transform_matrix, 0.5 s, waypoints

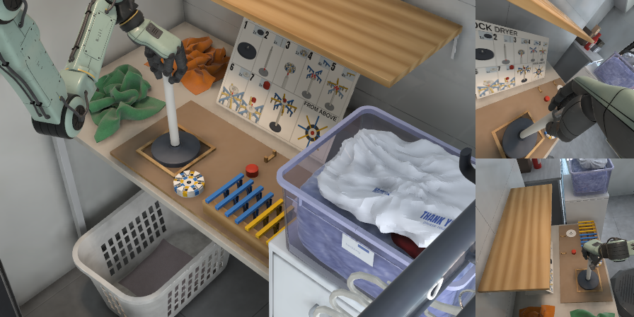R 475 268 281, 0 0 -100, 73 -68 0, 22, tips 18 34 149, 31 77 149, 8 73 149, -14 52 68. Camera 22 -1264 1437, 28 68 -68, 91 -41 -3
matrix: 0.684 0.730 -0.003 0.475 0.730 -0.684 0.004 0.268 0.001 -0.005 -1.000 0.281; gripper: 0.022; thumb: 0.018 0.034 0.149; index: 0.031 0.077 0.149; middle: 0.008 0.073 0.149; ring: -0.014 0.052 0.068

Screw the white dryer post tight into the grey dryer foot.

matrix: 0.528 0.849 -0.004 0.476 0.849 -0.528 0.002 0.268 0.000 -0.004 -1.000 0.281; gripper: 0.027; thumb: 0.019 0.032 0.149; index: 0.031 0.079 0.150; middle: 0.008 0.079 0.149; ring: -0.014 0.050 0.074
